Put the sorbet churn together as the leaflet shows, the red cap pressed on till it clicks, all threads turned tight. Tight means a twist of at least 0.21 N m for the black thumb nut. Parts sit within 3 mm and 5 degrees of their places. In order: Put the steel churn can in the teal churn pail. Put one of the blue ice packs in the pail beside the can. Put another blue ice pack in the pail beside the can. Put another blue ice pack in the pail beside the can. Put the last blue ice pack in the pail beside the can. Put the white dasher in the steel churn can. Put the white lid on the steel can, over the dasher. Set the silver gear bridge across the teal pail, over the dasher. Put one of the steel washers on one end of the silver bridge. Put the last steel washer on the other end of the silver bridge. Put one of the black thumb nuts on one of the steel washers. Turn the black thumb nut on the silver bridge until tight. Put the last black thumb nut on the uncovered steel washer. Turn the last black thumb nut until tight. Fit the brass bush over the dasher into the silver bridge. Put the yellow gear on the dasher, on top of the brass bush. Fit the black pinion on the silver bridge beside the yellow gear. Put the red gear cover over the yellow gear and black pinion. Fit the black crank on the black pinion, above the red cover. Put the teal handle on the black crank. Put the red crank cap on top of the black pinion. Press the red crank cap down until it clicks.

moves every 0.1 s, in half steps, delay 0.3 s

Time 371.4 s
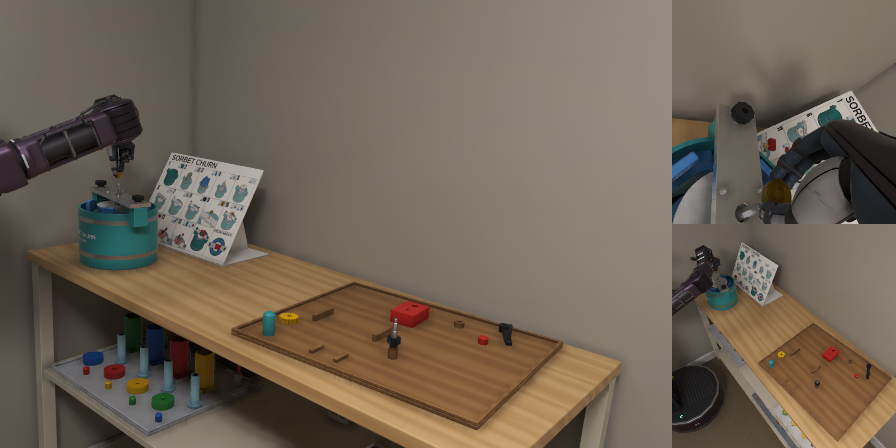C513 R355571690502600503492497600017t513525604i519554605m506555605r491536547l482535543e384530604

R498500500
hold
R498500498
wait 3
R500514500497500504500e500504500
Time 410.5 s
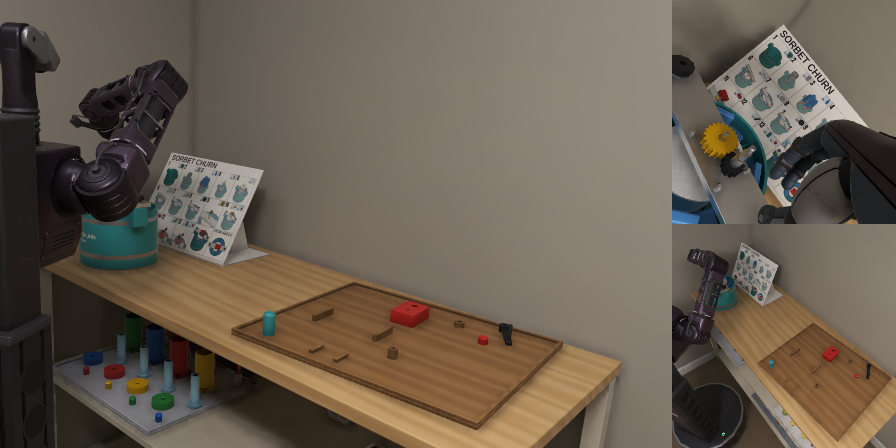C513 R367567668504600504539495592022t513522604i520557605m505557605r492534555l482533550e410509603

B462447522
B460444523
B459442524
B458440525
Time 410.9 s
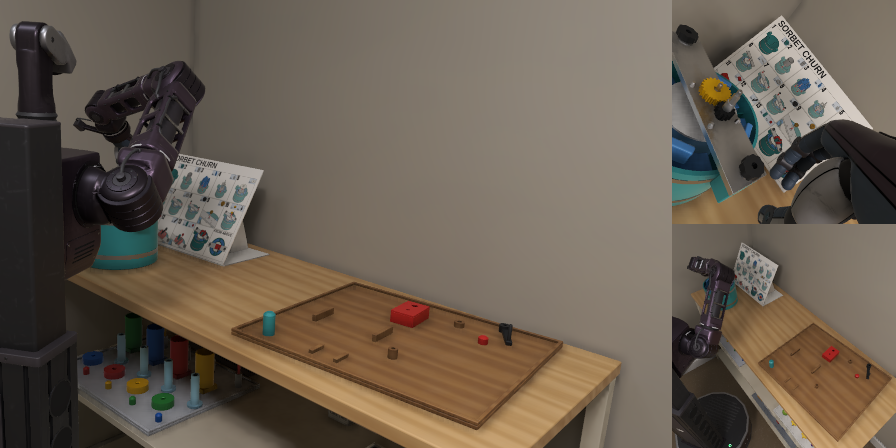C513 R377567649504600504533495594022t513522604i520557605m505557605r492534555l482533550e423509587

B458440525
B458439525
B458440524
B458441524
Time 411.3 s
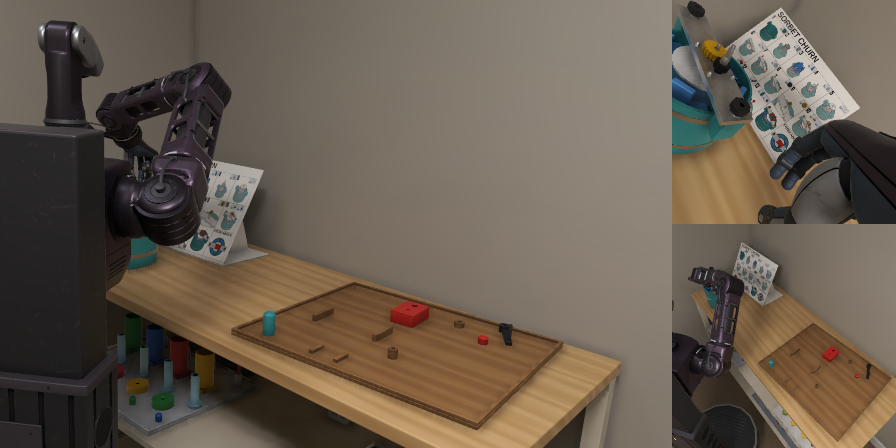C513 R390567628503600504526495596022t513522604i520557605m505557605r492534555l482533550e440509569

B459443524
B460444523
B463447522
B465449521
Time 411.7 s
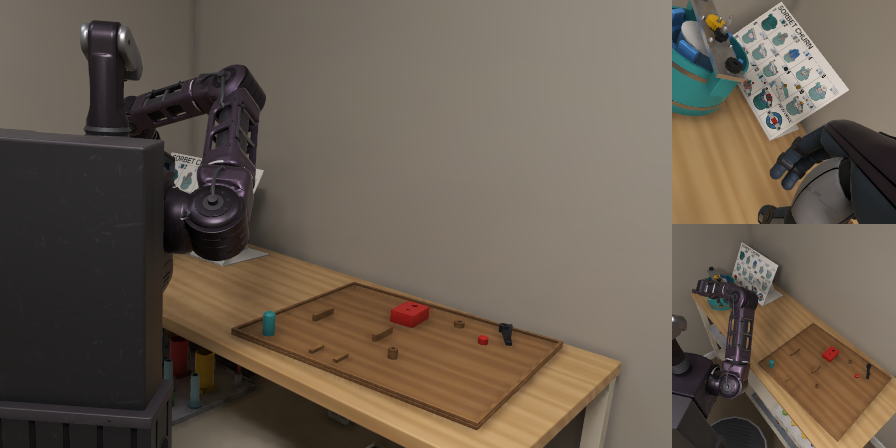C513 R404567608503600504519495598022t513522604i520557605m505557605r492534555l482533550e459509553

B468454519
B470458517
B473463515
B476468513
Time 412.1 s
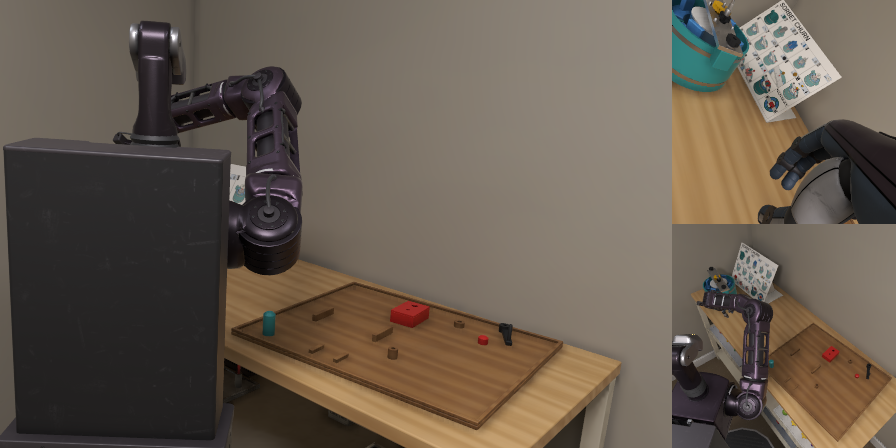C513 R418567591503600505513495599022t513522604i520557605m505557605r492534555l482533550e475509540

B480473512
B485478509
B489484507
B493490504
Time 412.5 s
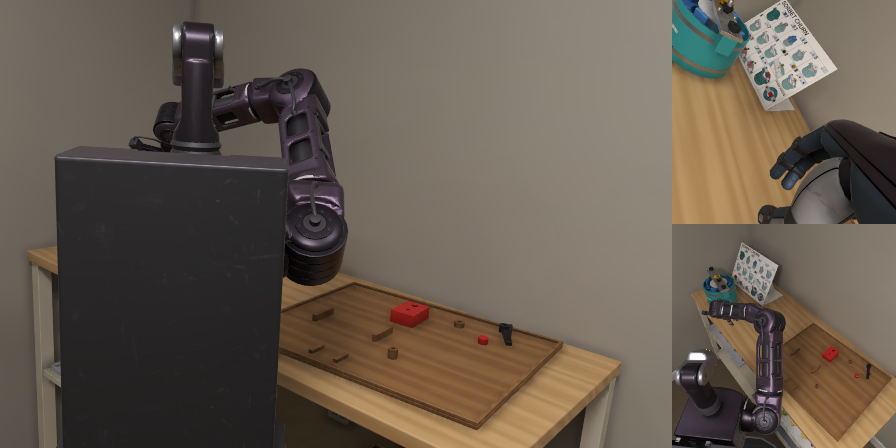C513 R428567580503600505509495599022t513522604i520557605m505557605r492534555l482533550e487509532

B496496502
hold
hold
hold
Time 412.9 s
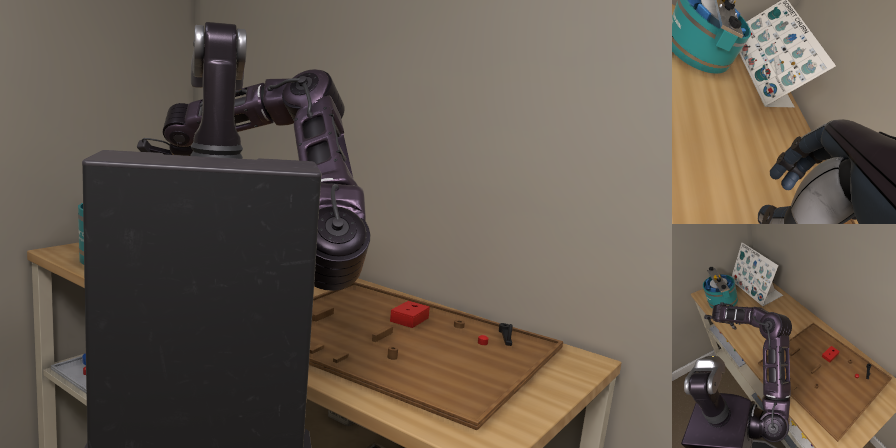C513 R431567577502600505508495600022t513522604i520557605m505557605r492534555l482533550e491509529

hold
hold
hold
hold
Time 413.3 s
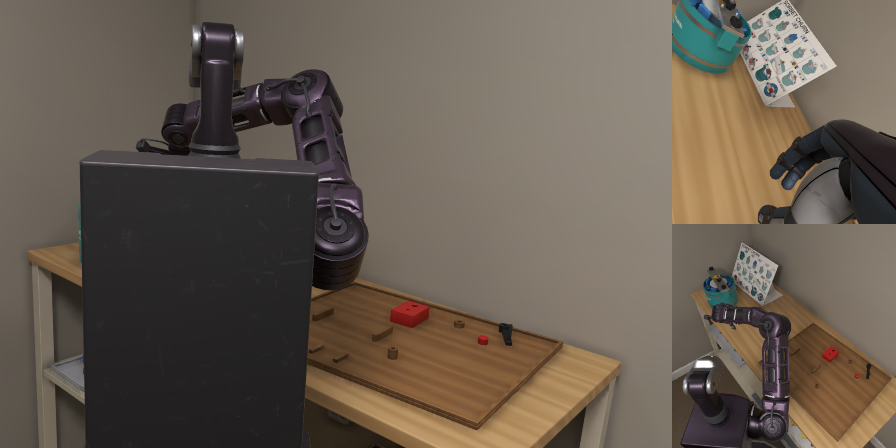C513 R431567577503600505508495600022t513522604i520557605m505557605r492534555l482533550e491509529

R524510503500494498500t500489500i500511500m500511500
R551520510502488498500t500477500i500522500m500523500
R586534519503480496500t500477500i500522500m500522500
R608542523503474496500e610514509
R623550526501470494500e626522504
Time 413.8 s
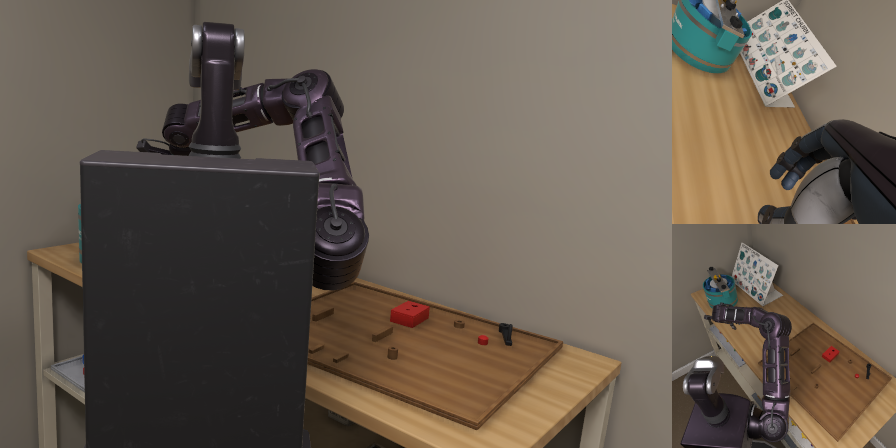C513 R433569578503600505505495600031t513518604i520562606m505561606r492534555l482533550e495509530

R628550525503468494500
R630552525503468494500m500501500e639558496
R632552525501468494500e643578489
R631552527501468494500e630582478
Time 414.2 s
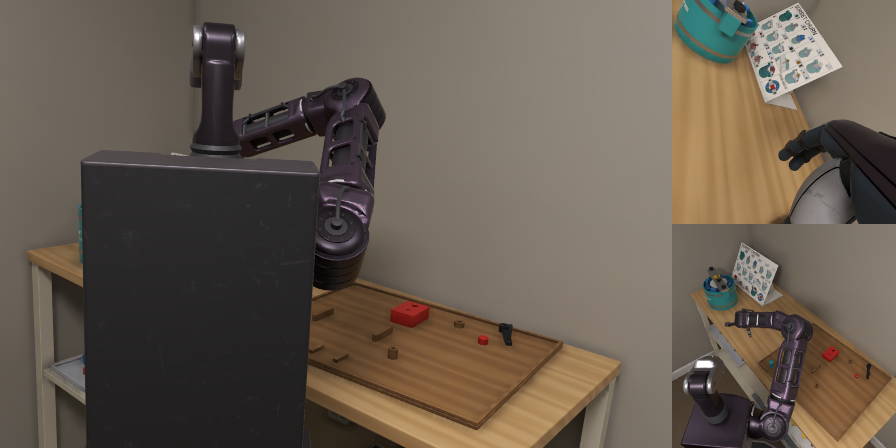C513 R454577583505600507488493599069t513498604i520580606m505580606r492534555l482533550e518514531

R629552529502468492500e619580466
R627552526503468493500e602574458
R627552526503468493500e588574456
R631552527503468493500e574568455
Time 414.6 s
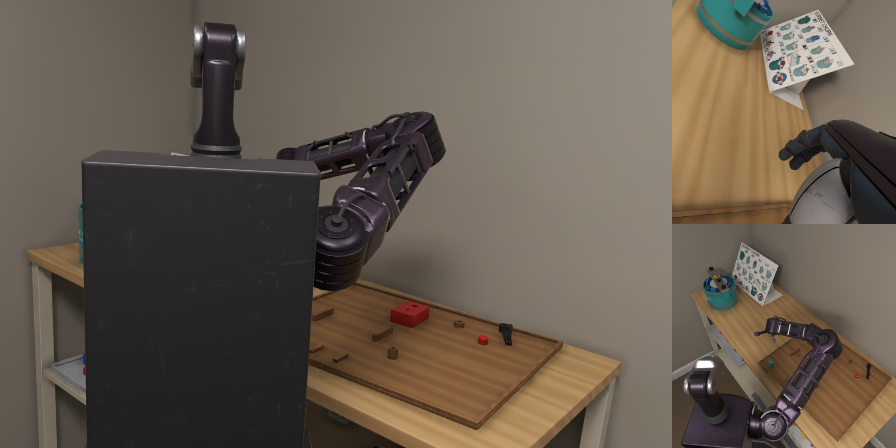C513 R480587588506599510466493594070t513498604i520580606m505580606r492534555l482533550e544529527

R629550529502468492500
R631552527502468490500
R629552529502468490500
R629552527502468490500
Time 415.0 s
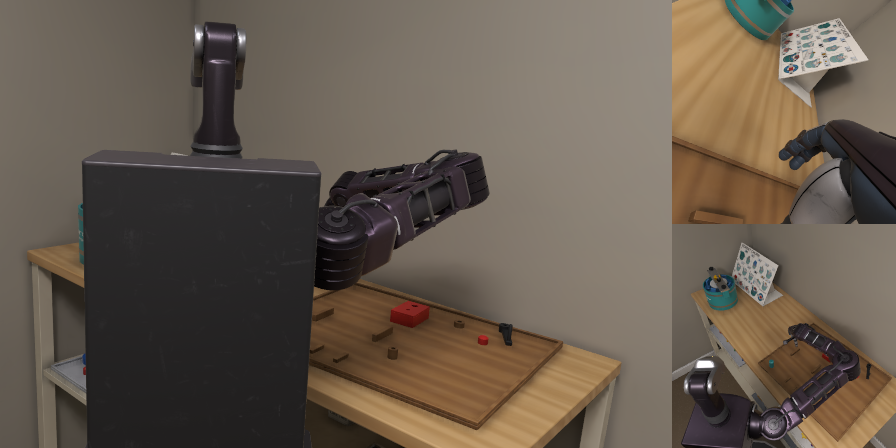C513 R506598594508599513446493584070t513498604i520580606m505580606r492534555l482533550e559541519

R629550529502468490500
R625548526502468490500
R612546523502470492500
R584544518503478493500
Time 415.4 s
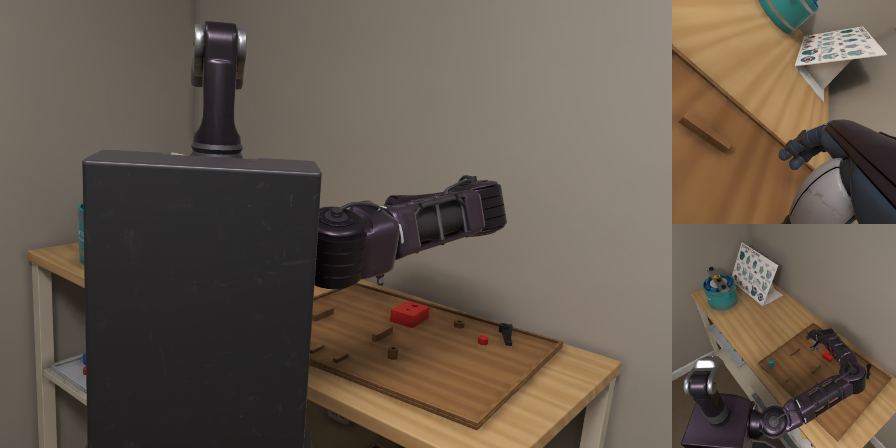C513 R531608600511598515430497571070t513498604i520580606m505580606r492534555l482533550e563552517

R555540513503486494500
R526524505
hold
hold
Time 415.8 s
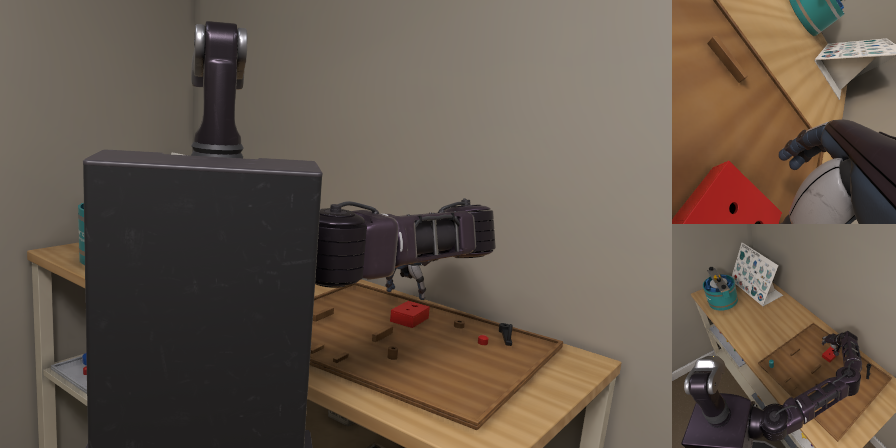C513 R552617605512598518418499558070t513498604i520580606m505580606r492534555l482533550e558561522

hold
hold
hold
hold
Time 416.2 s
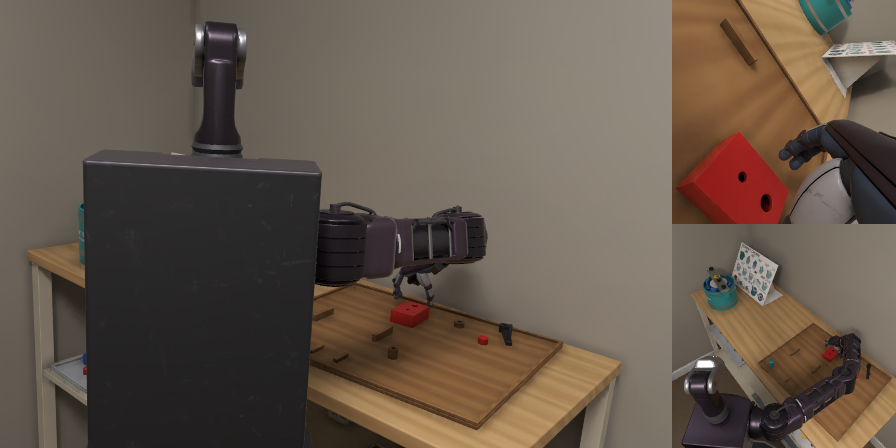C513 R554620605513597519418500557070t513498604i520580606m505580606r492534555l482533550e557562522

R498496498
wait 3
R496512497
R494526497
R494534497
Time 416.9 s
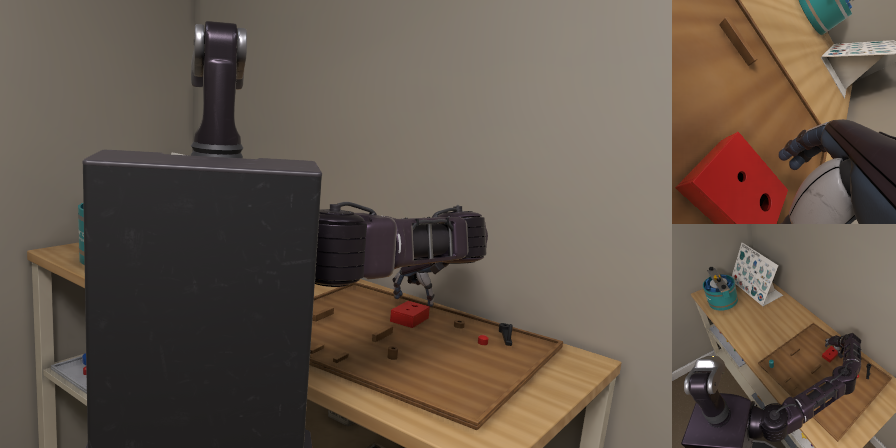C513 R554619605513597519418500557070t513498604i520580606m505580606r492534555l482533550e557562522

R496530497
R498518498
R498508498500498500500
hold
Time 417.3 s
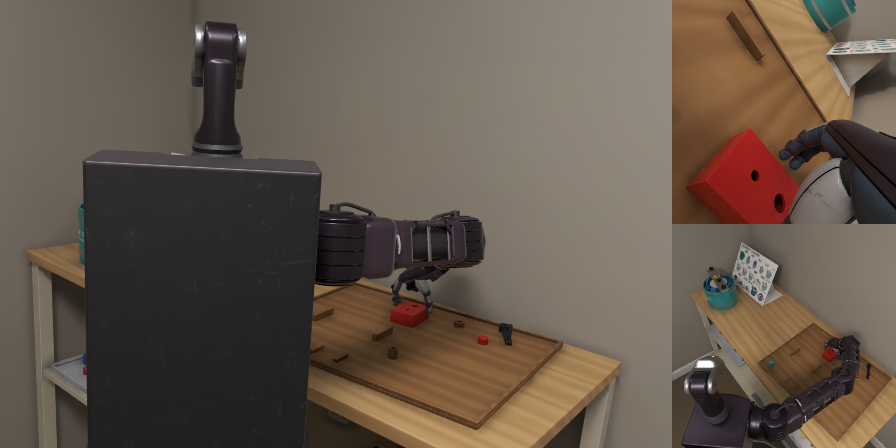C513 R553625605513597519418500557070t513498604i520580606m505580606r492534555l482533550e556565523

hold
hold
Rt500506500i500496500m500496500
hold
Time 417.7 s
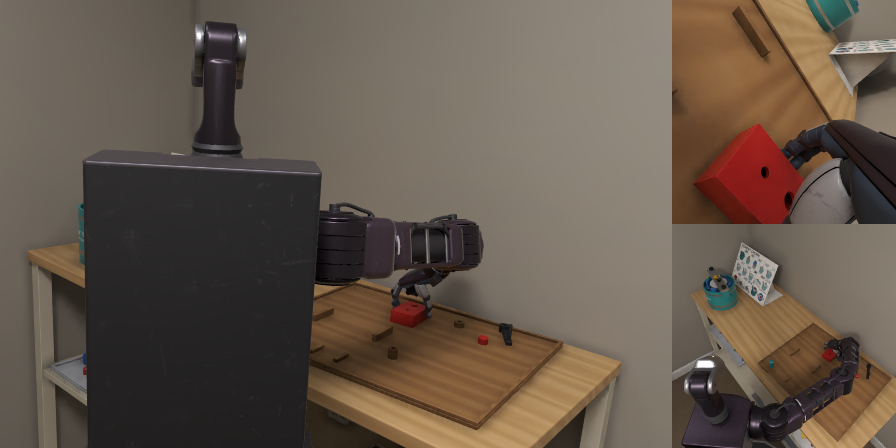C513 R553626605512597519417500556070t513498604i520580606m505580606r492534555l482533550e556566523

Rm500496500
Rt500505500i500496500m500495500
Rt500506500i500496500m500495500
Ri500496500m500495500
Rt500501500i500496500m501500500
Rt500505500i500499500m500498499
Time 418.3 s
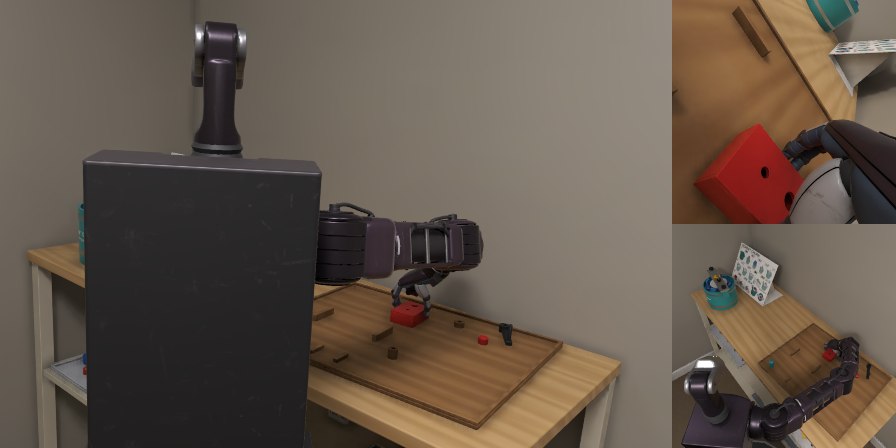C513 R553626605512597519417500556058t513504604i520575606m505575606r492534555l482533550e556566523

Rt500514499i499495500m500494499r500500498l500500499
Rt501524497i499491499m500489498l500500498
R498484498t501524497i499489499m500488498r500500497
R496462497t502524496i499488499m500487498l501500498e509472496
R498442498i499487500m499486498r500500498l501500498
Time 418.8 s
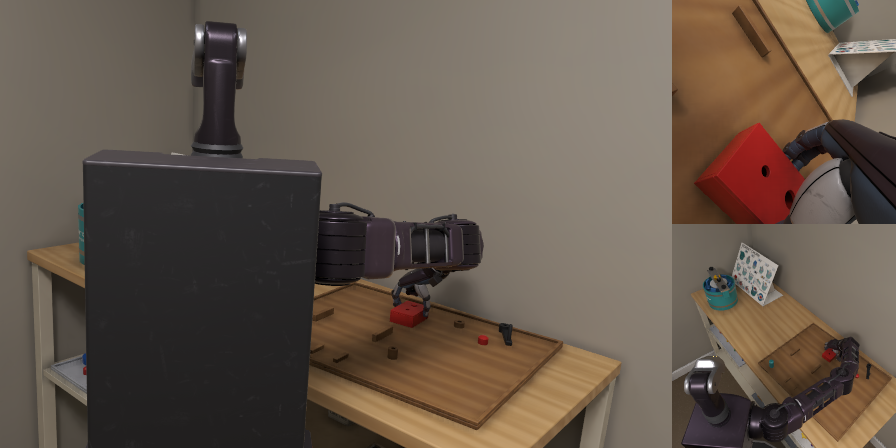C513 R553626605512597519417500556053t513507604i520573605m505573605r492534554l482533549e556566523

R498436498t502524496r500500498
R499448496r500500498l500500498
hold
Rm500487498r500500498l500500498
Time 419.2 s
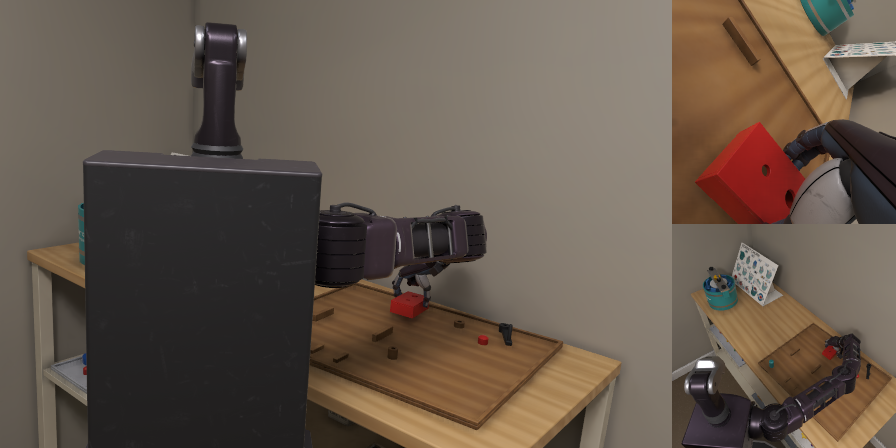C513 R553618605513597519417500556052t513508604i520573606m505573605r492534552l483533546e558560522

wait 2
Rt501524496r500501498l500501499
B501503499
B504507497
R496496499 B507512494
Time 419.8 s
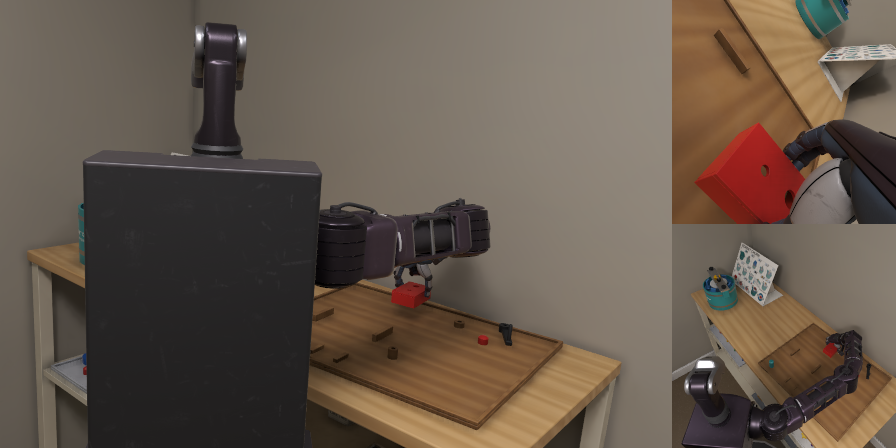C513 R553614605513597519417500556052t513508604i520573606m505573605r492534549l482533544e558559522

B510517491
B513522489
B515527487
B518532485
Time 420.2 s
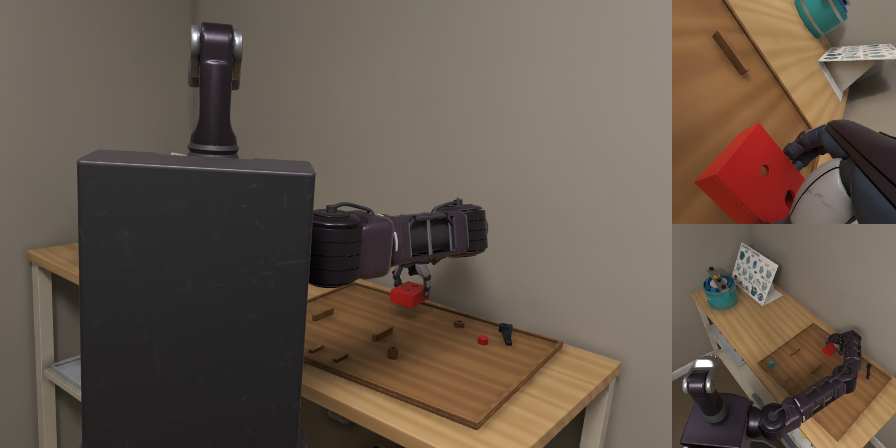C513 R552614605513597519418500557052t513508604i520573606m505573605r492534548l482534543e554559522

B521537482
B524541480
B525544479
B527547477
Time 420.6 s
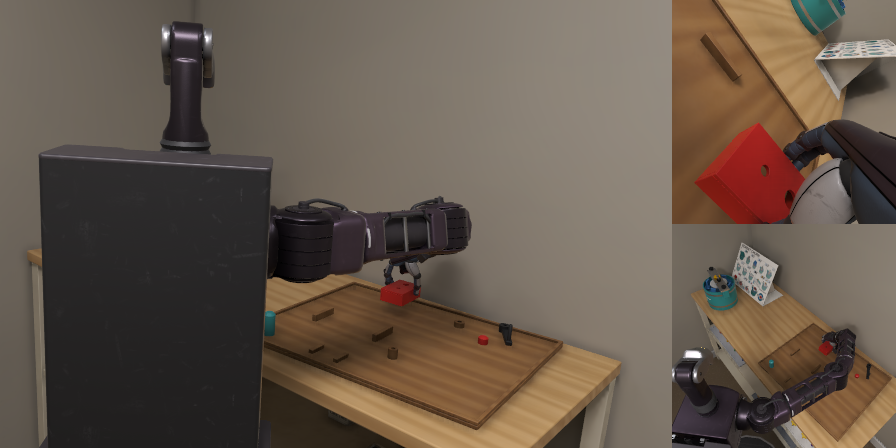C513 R545614607513597518420500560052t513508604i520573606m505573605r492534548l482534543e544559524

Rt500524496i500488499r500501499l500501499 B530551475
B532554473
B534557472
B535559471
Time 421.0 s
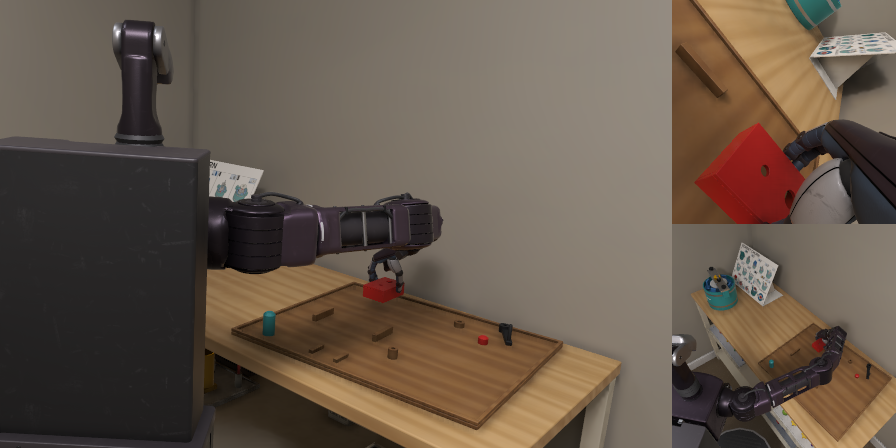C513 R536614611515597517424500565052t513508604i520573606m505573605r492534548l482534543e528559528

B536561470
B537563469
B537563469
B538565468
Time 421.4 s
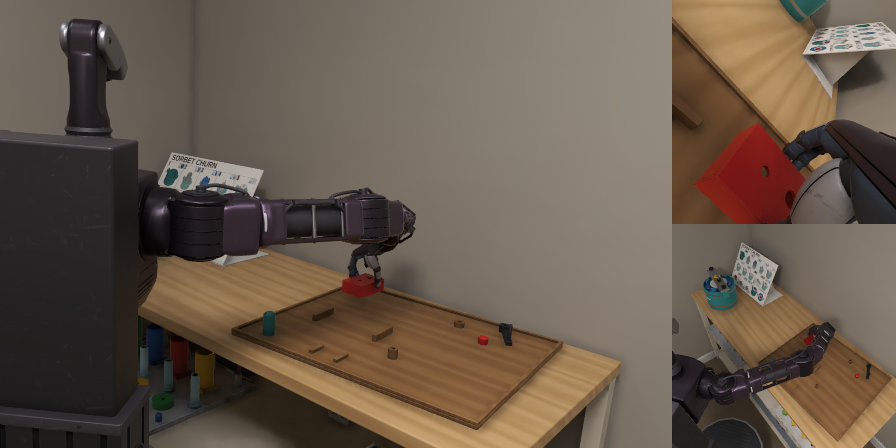C513 R523614616516597516430500571052t512507604i520572605m505573605r492535547l482535542e508559535

B539565468
B539566468
B539565468
B538565468
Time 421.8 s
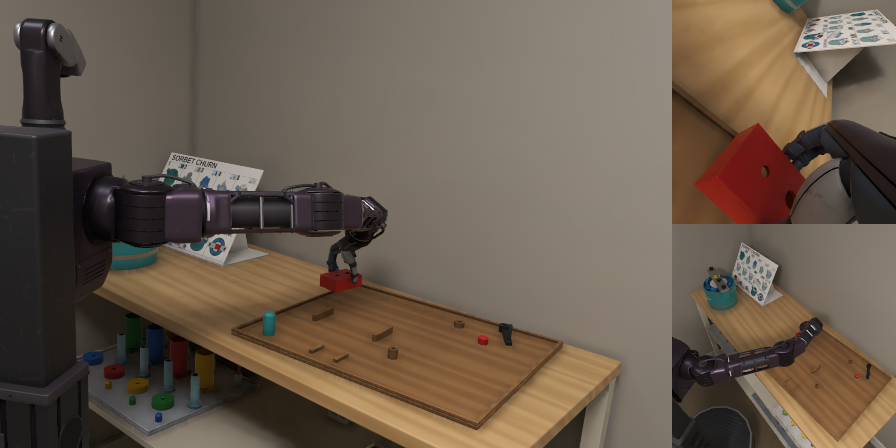C513 R510614623517597515437500578052t512507604i520572605m505573605r492535547l482535542e488559544

B537563469
B536561470
B535559471
Rt502525496r499501500 B534558472
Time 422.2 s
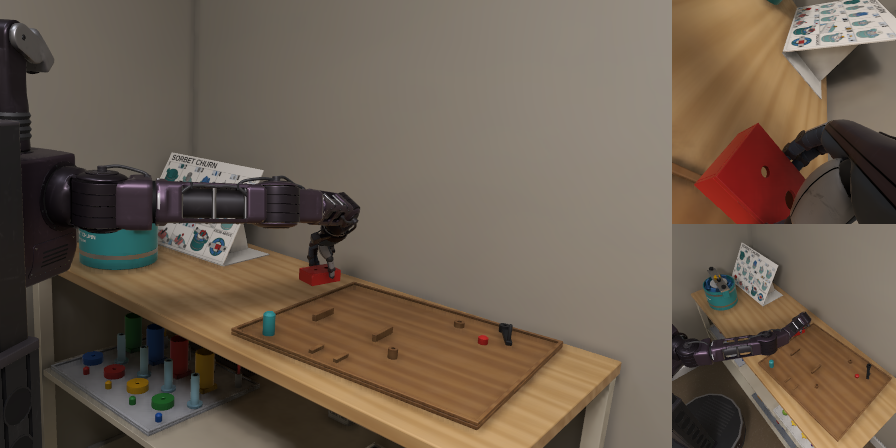C513 R498614632519597513445500583052t512507604i520572605m505573605r492535547l482535542e468559555

B532555473
B530551475
B528548477
B526545478
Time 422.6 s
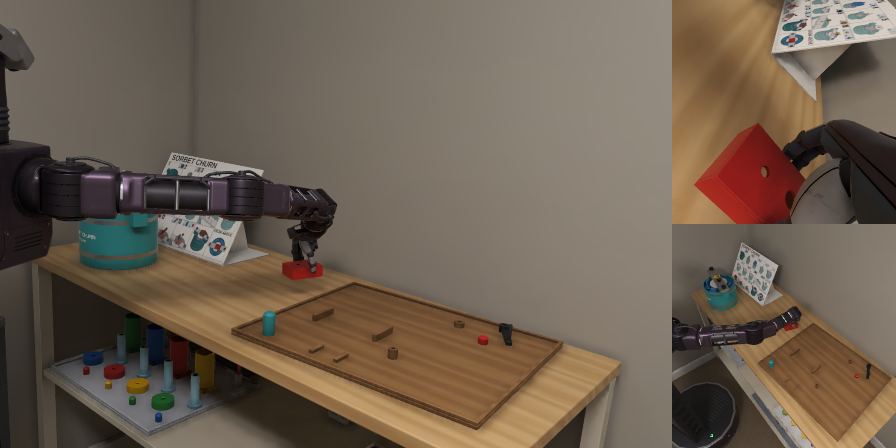C513 R487614641520597511452500588052t512508604i520572605m505573605r492536547l482535542e451559566

B524541480
B521537482
B519533484
B516528486
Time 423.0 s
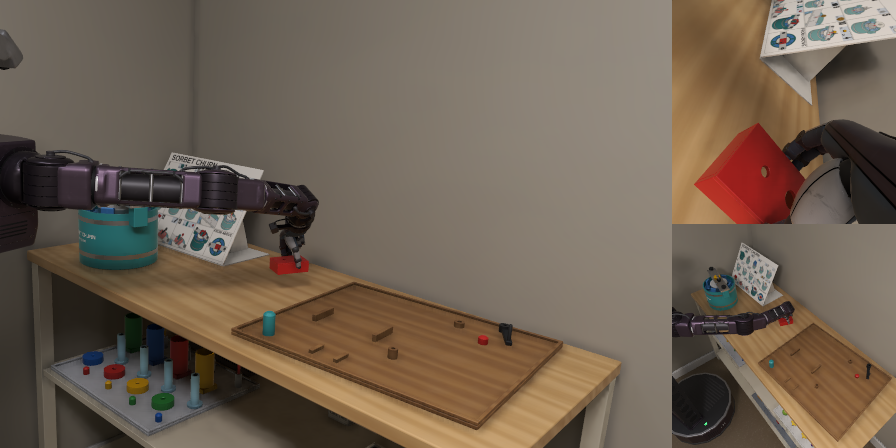C513 R479614649520597510458500591052t512508604i520572605m505573605r491536547l482535542e439559576

B513523488
B510519491
B508514494
Rt503525496 B505508496
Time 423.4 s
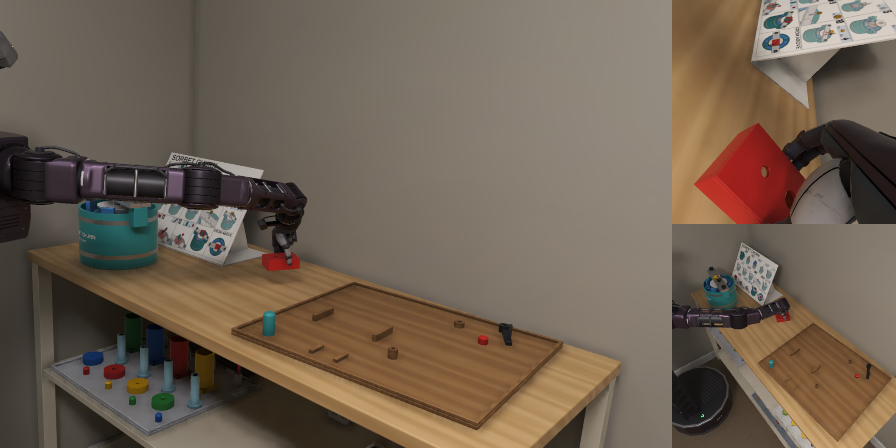C513 R474614654521597509462500593052t512508604i520572605m505573605r491536547l482535542e431559583

hold
hold
hold
hold
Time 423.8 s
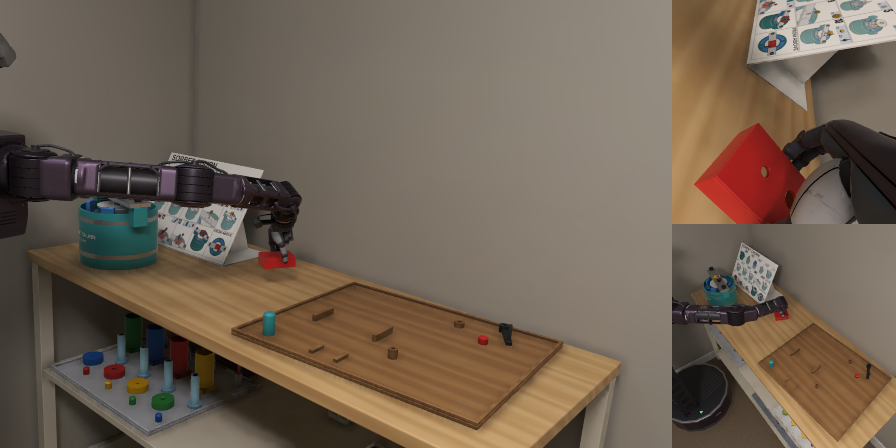C513 R472614656521597508464500593052t513507604i520572605m505573605r491536547l482535542e429559585

hold
hold
hold
R496470499
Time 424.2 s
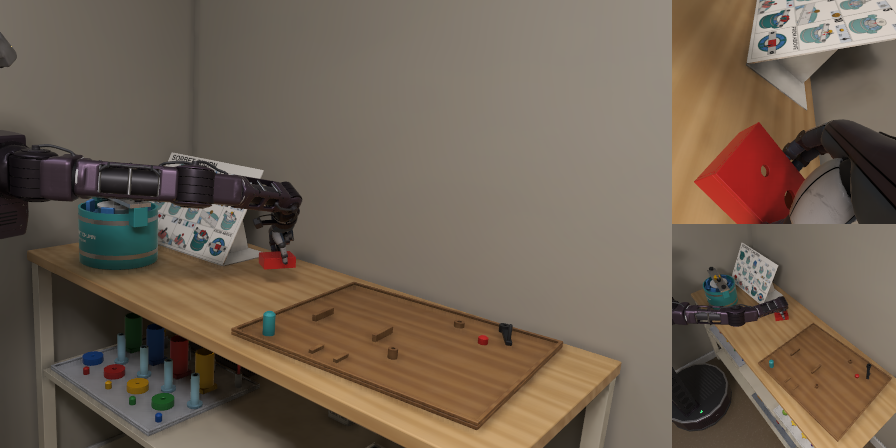C513 R473614656521597508464500593052t513507604i520572605m505572605r491536547l482535542e429559585

R490440500500502500500
R470404507500508500500
R445390512500516502500
R412396522499526504500e499438453
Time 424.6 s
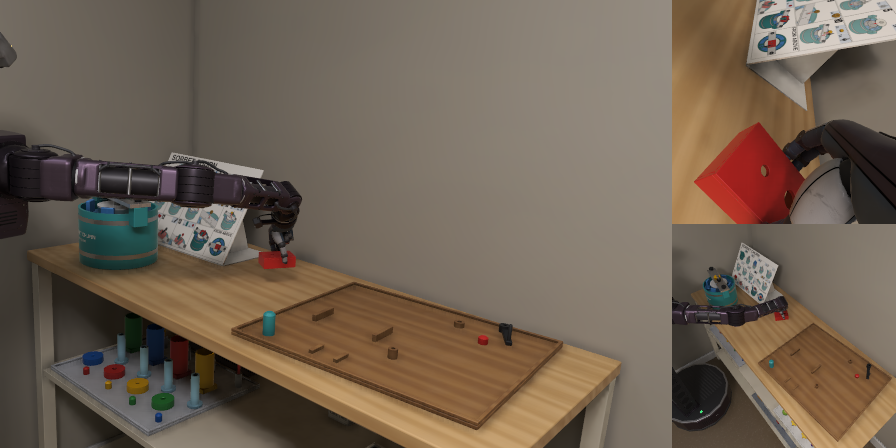C513 R472611656521597508464500593052t513507604i520572605m505572605r491536547l482535542e429556584

R386416529501534504500
R369436536501538506500
R361444536501542506500
R358450538499542506500e488448518
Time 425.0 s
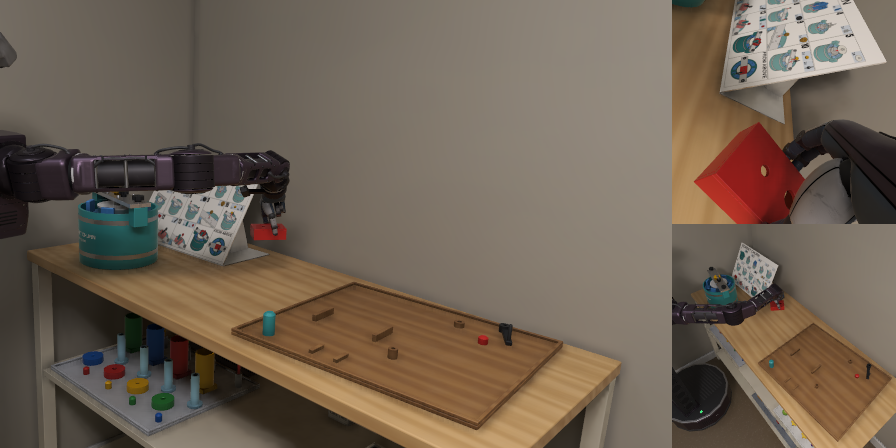C513 R461592659521598505476500597052t513507604i520572605m505572605r491536547l482535542e429545575

R360450538499542504500t500525496m500488498e483438535
R360448538499542504500
R361448536501542504500
R361450536499544504500
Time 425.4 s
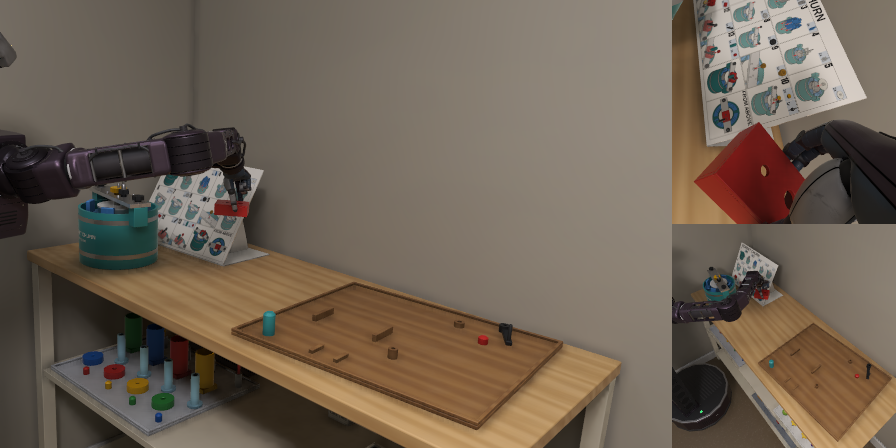C513 R434582666519598500503499600052t514507604i520572605m505572605r491536547l482535542e427535577

R363450537500542502500e439420594
R360450538498542502500e408396596
R360448538498542500500e379384591
R361448536498542500500e350388581
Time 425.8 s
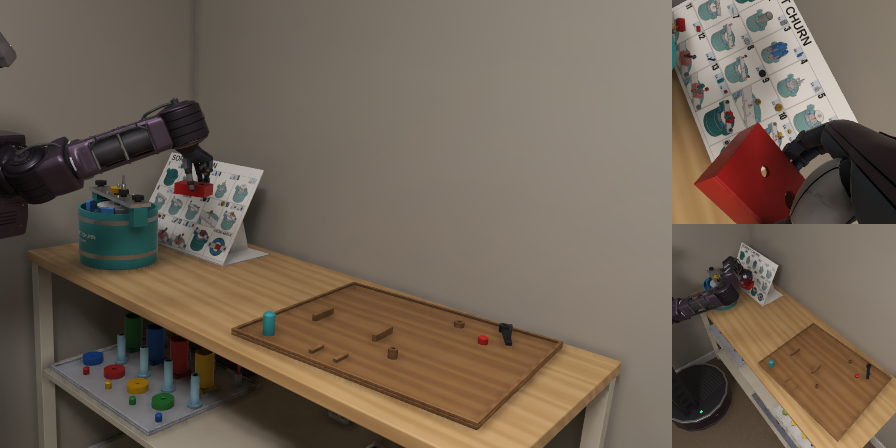C513 R408572673517598495531500595052t512507604i520572605m505573605r491536547l482535542e419521593

R363450535498542500500e339408573
R365462535498542498500e340438569
R376480533498538498500e351466563
R412514522498524498500e399492548
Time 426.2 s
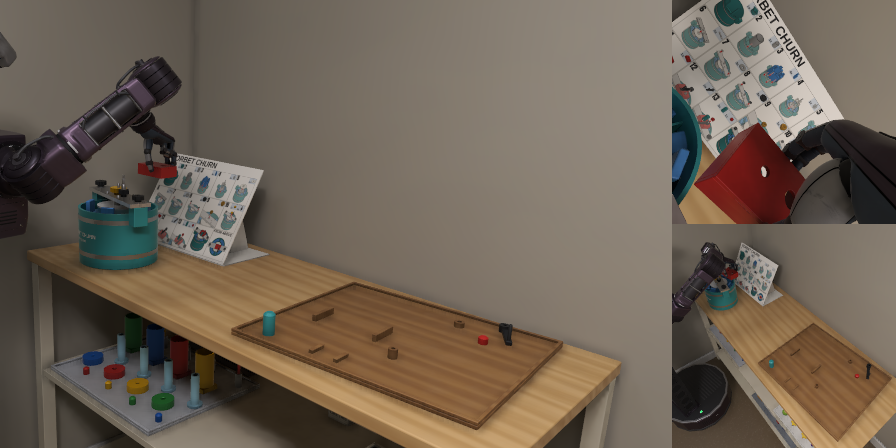C513 R381562680515598489556501583052t512507604i520572605m505573605r491536547l482535542e391500610

R455536512500512500500e449506533
R487534502t502525496e486510518
hold
hold
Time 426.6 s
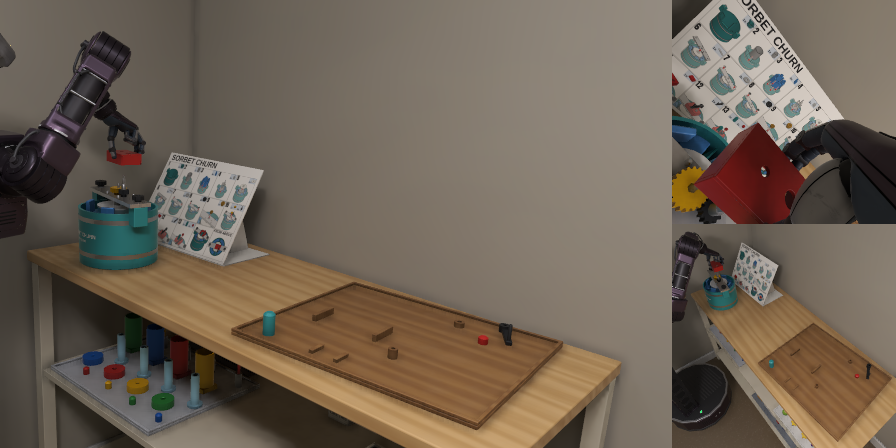C513 R360560685514598485573500568052t512507604i520572605m505573605r491536547l482535542e370497620

hold
hold
R498514502500502498500
R498528502501506496500e501514518
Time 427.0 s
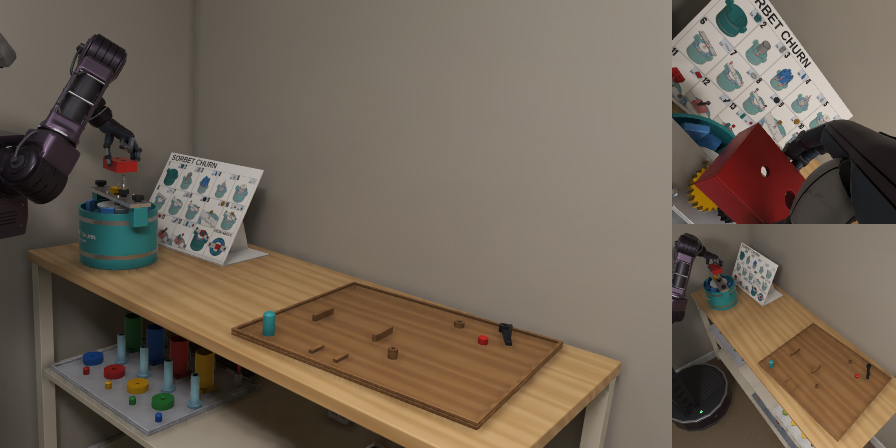C513 R360564685513598485574501568052t513507604i520572605m505573605r491536547l482535542e370497620

R498536502e510522524
R498534500e512522521
R498530498
R498522498
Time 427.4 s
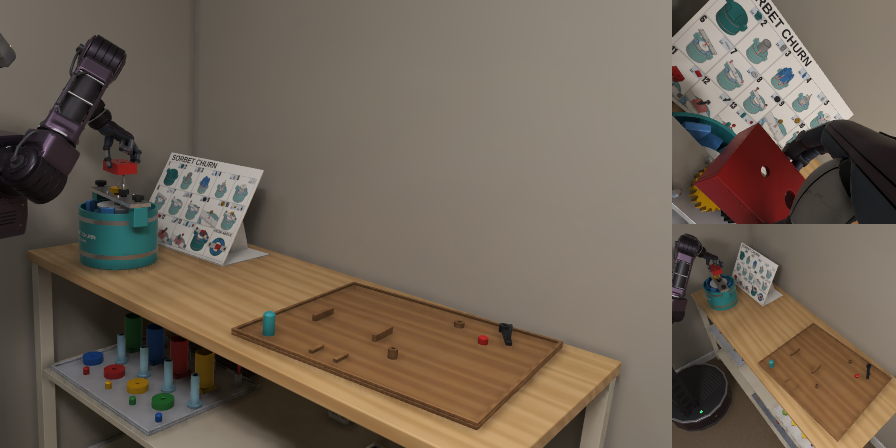C513 R360567686514598485575499566052t513507604i520572605m505573605r491536547l482535542e370500623

R498518500
R498516500e506512509
R498518500e508512510
R498518500t503525496e504512509
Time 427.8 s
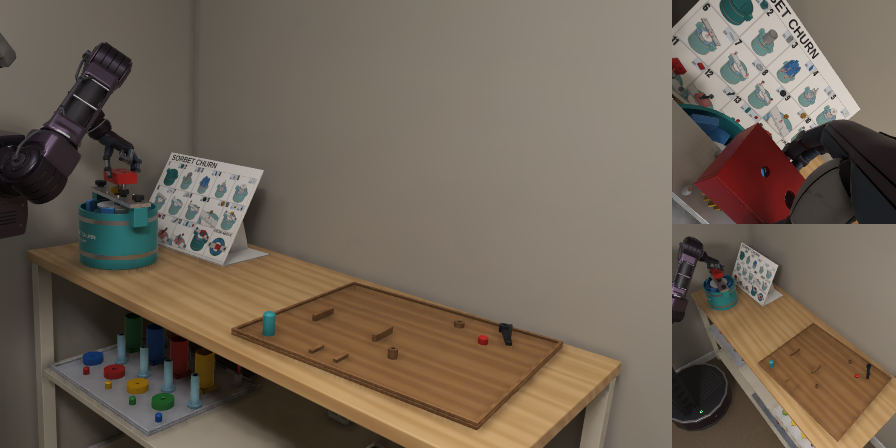C513 R360573686514598485575499566052t513507604i520572605m505573605r491536547l482535542e371502625

R498518500e500508508
R498514498
R498508498
hold
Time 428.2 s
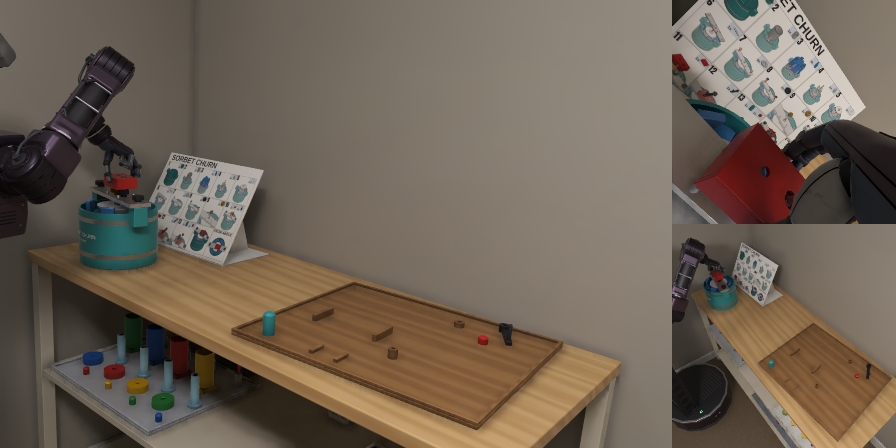C513 R360576686514598485575499566052t513507604i520572605m505573605r491536547l482535542e372504627

hold
hold
hold
R498498500498498500500
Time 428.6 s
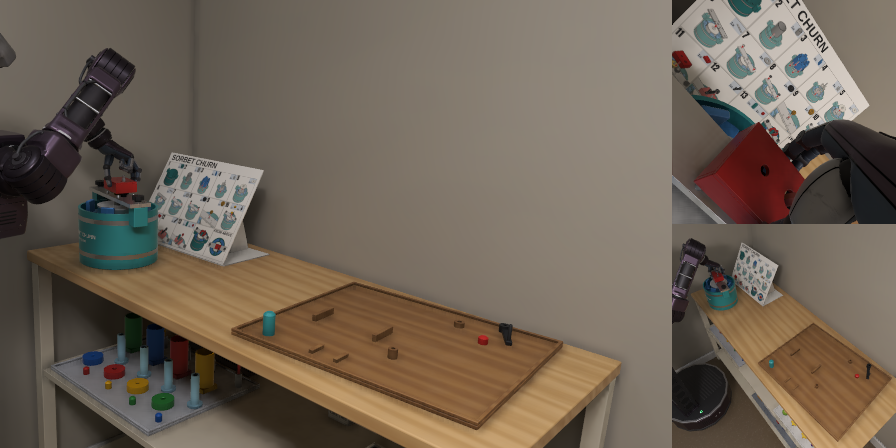C513 R360578686514598485575499566052t514507604i520572605m505572605r491536547l482535542e373504627

R498500500
R500506500498498502500
R500514500
R498516500
R498514500
Rt500525496
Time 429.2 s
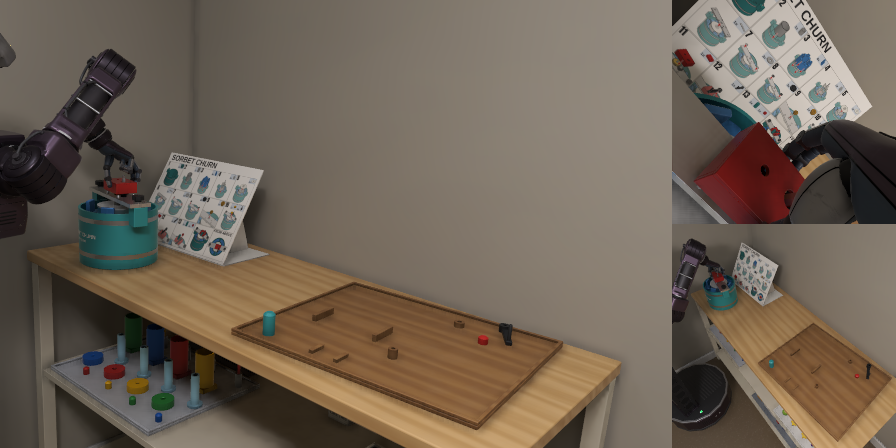C513 R360579686514598484575501567052t514507604i520572605m505572605r491536547l482535542e373505628

R498504498
hold
hold
R498500500
